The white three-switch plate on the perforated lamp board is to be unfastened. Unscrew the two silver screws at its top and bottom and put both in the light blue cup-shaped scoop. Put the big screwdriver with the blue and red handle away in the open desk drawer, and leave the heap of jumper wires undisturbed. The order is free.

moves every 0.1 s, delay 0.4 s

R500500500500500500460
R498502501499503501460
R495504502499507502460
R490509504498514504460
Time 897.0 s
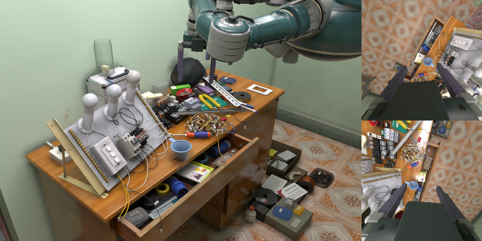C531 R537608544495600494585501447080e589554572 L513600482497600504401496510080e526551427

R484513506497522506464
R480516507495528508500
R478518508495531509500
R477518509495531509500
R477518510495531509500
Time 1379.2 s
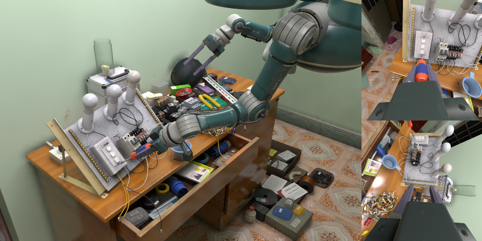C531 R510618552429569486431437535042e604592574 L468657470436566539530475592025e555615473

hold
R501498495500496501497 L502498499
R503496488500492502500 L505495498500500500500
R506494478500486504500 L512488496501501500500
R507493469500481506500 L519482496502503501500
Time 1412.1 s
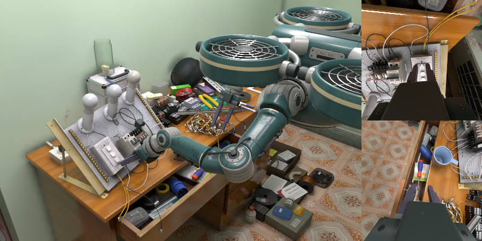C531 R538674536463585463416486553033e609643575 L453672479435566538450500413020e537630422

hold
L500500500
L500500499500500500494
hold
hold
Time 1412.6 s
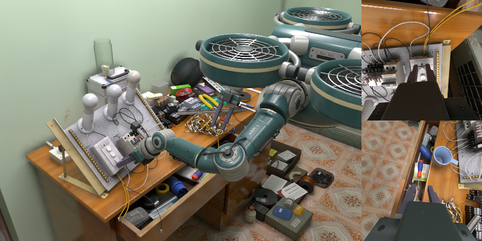C531 R538674536463585463416486553033e610643575 L450676481435566538450500413020e535632426

hold
L500499500500500500495
hold
L500500500500500500497
hold
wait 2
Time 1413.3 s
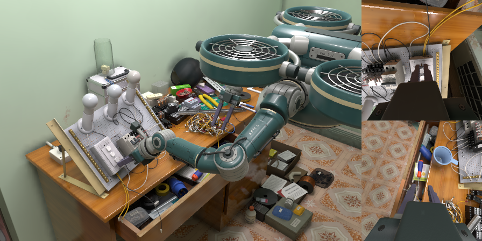C531 R538674536463585463416486553033e609643575 L450675481435566538450500413008e535632426

L501499500
L502499499
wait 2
L501499499513487492500
L501499499527473485500
L501499500534466481500
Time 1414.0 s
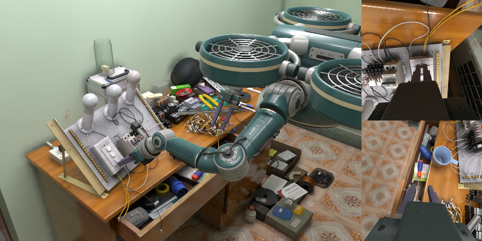C531 R538674536463585463416486553033e609643575 L450675481435565538450500413006e535632426

L501499500534466481500
L500500500534467481500
L500500500534466481500
L500500500534466481500
L500500501534466481500
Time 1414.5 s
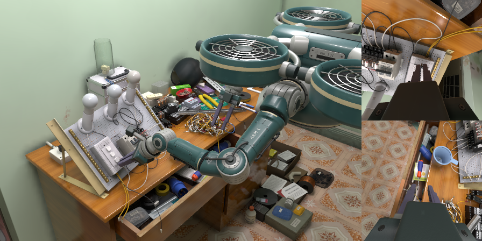C531 R538674536463585463416486553033e609643575 L451675481435565538481534408006e537638429

L499500500534466481500
L499500500534466481500
L500500500534466481500
L500500501533466481500
L500500501533466481500
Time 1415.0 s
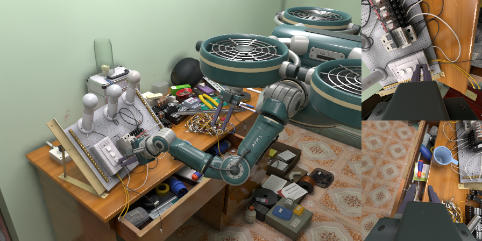C531 R538674536463585463416486553033e609643575 L451675481435565538546574452006e540648438

L499500500534466481500
L500500500534467481500
L500500500532469482500
L500500500520480488500
L500500500508492495500
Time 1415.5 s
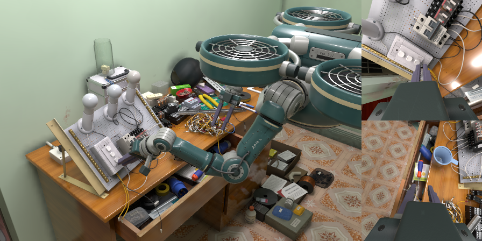C531 R538674536463585463416486553033e609643575 L451675481434565537575556534006e542655450

hold
hold
L501499500
L502498499
hold
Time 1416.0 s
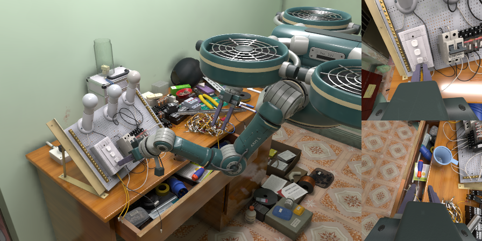C531 R538674536463585463416486553033e609643575 L451675481435566538560513579006e541656460

hold
L500499500
hold
hold
L501498499
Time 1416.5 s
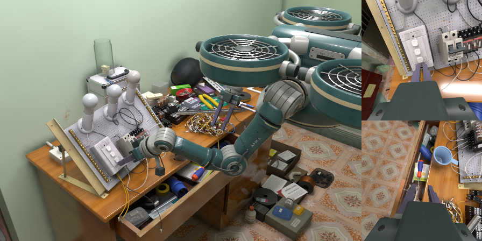C531 R538674536463585463416486553033e609643575 L451675480435566538560513579006e542656459

L504496498
L511492496499501500500
L519488497498503499500
L528489505495509498500
L535492515491515496500
L540498526487521495500
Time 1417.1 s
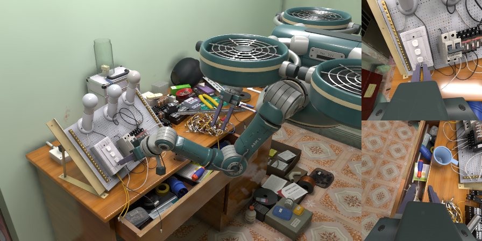C531 R538674536463585463416486553033e609643575 L452673480435566538560514579006e542656459

L543503534485526493500e496495486
L544506538484528493500e489489478
L545507537483529492500e484486481
L545507537483528492500e479482488
L545505537484529492500e474478494
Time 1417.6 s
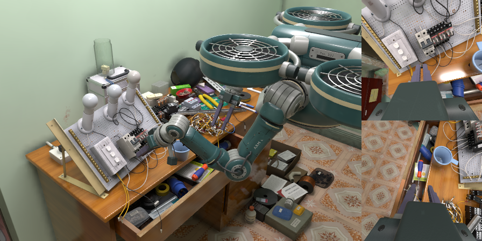C531 R538674536463585463416486553033e609643575 L469669486448575541577520560006e545658456

L543505533484528493500e472476501
L539505529486525493500e473477509
L530504522489519494500e479481511
L521503515492513496500e486486510
L511501508e493493506
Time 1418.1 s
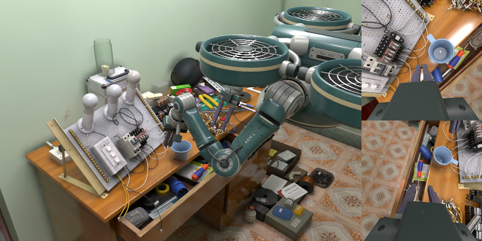C531 R538674536463585463416486553033e609643575 L492672505478591535597520509006e536650449

L504500503499502499500
L500500500
hold
hold
L500505501497500500500
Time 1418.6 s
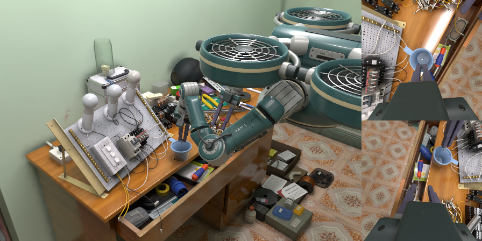C531 R538674536463585463416486553033e609643575 L503674514491597524598514483006e527642453

L499510502493499501500
L498516503489499502500
L497521502486498503500
L497525501487498503500
L497525500490499502500
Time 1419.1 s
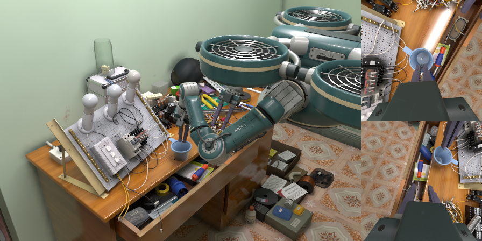C531 R538674536463585463416486553033e609643575 L503675514491597521598513482006e527642454

L497521499494499501500
L498516499497500501500
L499510500
L499506500500500500508
hold
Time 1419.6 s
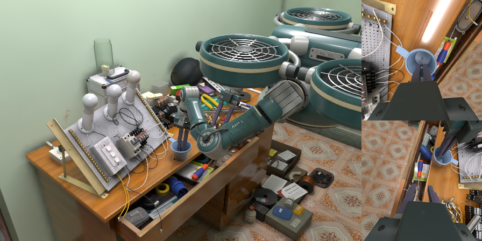C531 R538674536463585463416486553033e609643575 L502687514487599501598513482006e526643463

L500501500
hold
hold
hold
hold
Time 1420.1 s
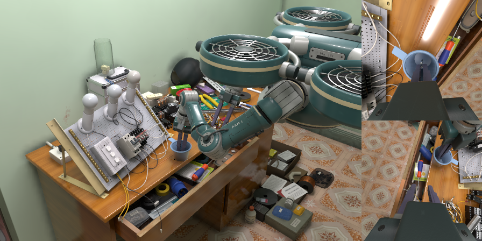C531 R538674536463585463416486553033e609643575 L501690514487599499598513482009e527644464

hold
hold
hold
hold
hold
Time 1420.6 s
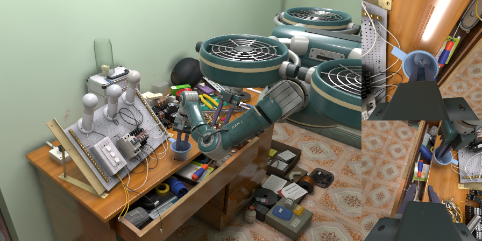C531 R538674536463585463416486553033e609643575 L501691514487599499598513482014e527644464

hold
hold
hold
hold
L500496500
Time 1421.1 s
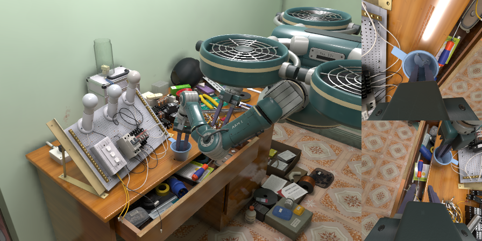C531 R538674536463585463416486553033e609643575 L501691514487599499598513482014e527644464

L501490500501500500500
L502481501504500499500
L503473500508501499500e493489486
L504467498514502499500e494487472
L505463495521503499536
L505464493524502500500
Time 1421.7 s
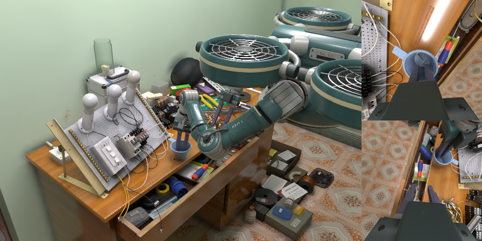C531 R538674536463585463416486553033e609643575 L502689514486599500598513482014e527644464

L505465491524502503500
L504472492519501504500
L503480494513501504500
L501490498507500502500
hold
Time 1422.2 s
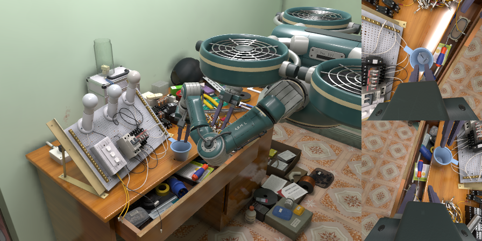C531 R538674536463585463416486553033e610643575 L504672513488595528597517484014e526639448

hold
hold
hold
L500501503499500499500
L500501508497500499500
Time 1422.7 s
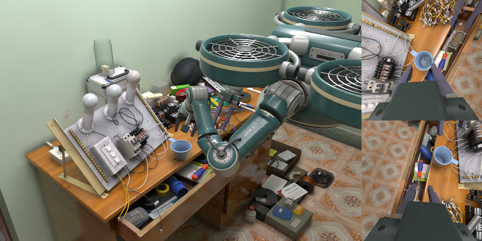C531 R538674536463585463416486553033e610643575 L505663510484586547596525487050e531637435

L499501515495500498500
L499501519493500498500
L499501522492500497500
L499500522492500497500
L499500517494500498500
L500500511496500499500
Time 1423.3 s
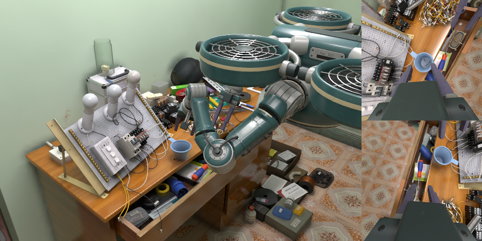C531 R538674536463585463416486553033e610643575 L505663513485589544596523486050e528637440

L500500505498500500500
hold
hold
hold
hold
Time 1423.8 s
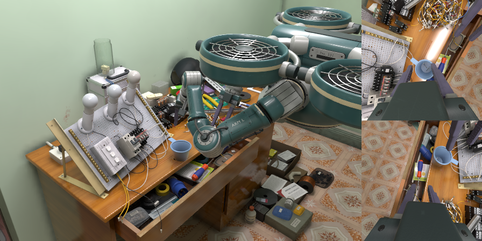C531 R538674536463585463416486553033e610643575 L504664523489594533597517483050e523636457

hold
hold
hold
hold
hold
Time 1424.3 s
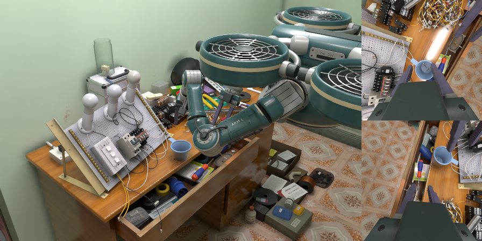C531 R538674536463585463416486553033e610643575 L504664523489594532597517483050e522636458

hold
hold
hold
hold
hold
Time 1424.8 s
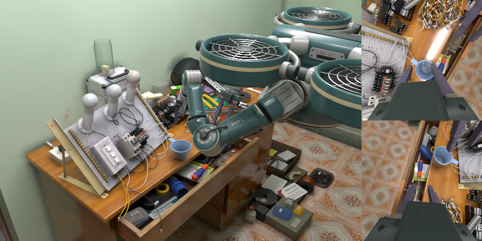C531 R538674536463585463416486553033e610643575 L504664523489594532597517483050e522636458

done
